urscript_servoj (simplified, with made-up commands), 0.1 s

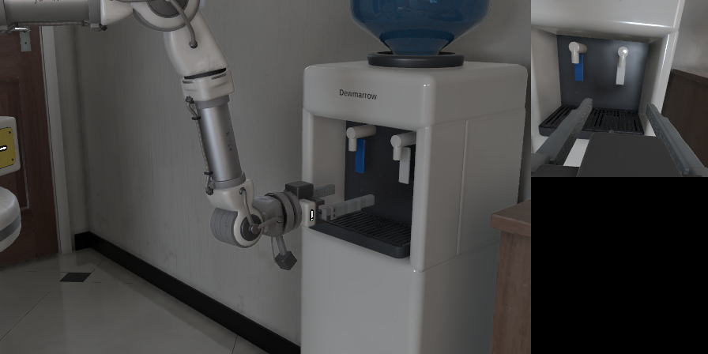R joints -36 81 0 88 -25 -80 5, 514 476 771, 50 86 0, 86 -50 0, 80. Torso joints 265. Camera 736 -581 1076, -32 91 -25, 94 33 -1
servoj([-0.6204, 1.4206, 0.0006, 1.5349, -0.4306, -1.3968, 0.0789])
rq_move(1)
set_torso([0.265])

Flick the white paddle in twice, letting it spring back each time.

halt
